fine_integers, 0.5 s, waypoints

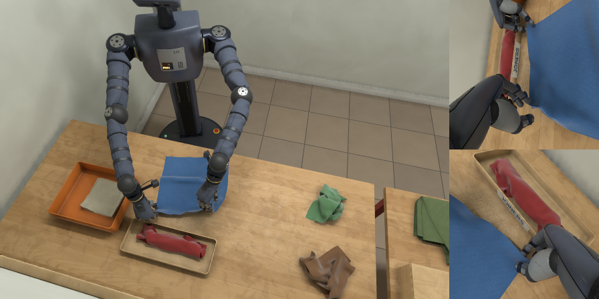R 727 -130 30, -32 22 -92, 95 10 -30, 1, tips 15 34 124, 16 57 126, 6 44 68, -10 41 60, -22 41 54. L 738 116 89, 19 29 -94, -40 89 20, 20, tips 15 -30 125, 22 -65 127, 4 -66 127, -14 -65 124, -31 -67 112. Base. Camera 1196 131 1219, -53 5 -85, 11 99 -1
72726,-12983,2983,-18849,-20047,820,142,1508,3395,12431,1601,5659,12621,629,4414,6781,-1029,4082,6040,-2179,4071,5358,73845,11590,8935,-5607,28152,3666,2047,1460,-3004,12502,2190,-6464,12743,365,-6637,12675,-1401,-6486,12391,-3091,-6686,11225,0,0,0

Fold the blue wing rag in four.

73081,-12859,7311,-18835,-20058,807,2159,1507,2084,12442,1528,7272,12539,634,4332,7378,-1027,4043,6575,-2102,3955,5911,73352,12691,11715,-5591,28168,3661,6007,1522,-930,12459,2081,-8443,12537,370,-8409,12507,-1230,-8455,12178,-2792,-8642,10917,-30,0,5
